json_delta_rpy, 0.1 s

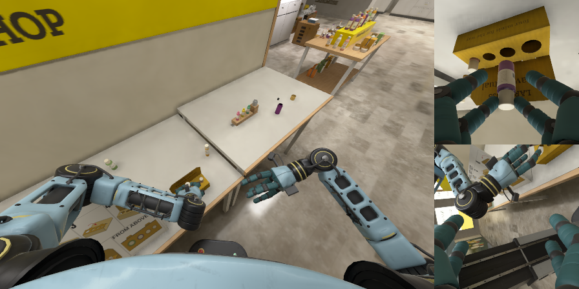R 294 -93 1086, -33 85 -41, 15 -38 -91, 99, tips 19 -58 131, 19 58 131, -19 58 131, -19 -58 131. L 343 140 932, 57 26 -78, -41 91 1, 43, tips 18 30 131, 19 -30 131, -19 -16 130, -19 16 130. Base. Camera 127 4 1542, 61 4 -79, 7 -100 0

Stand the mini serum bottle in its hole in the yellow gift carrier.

{"left": {"position": {"x": 0.3, "y": 0.8, "z": -3.1}, "grip": 0.38}}
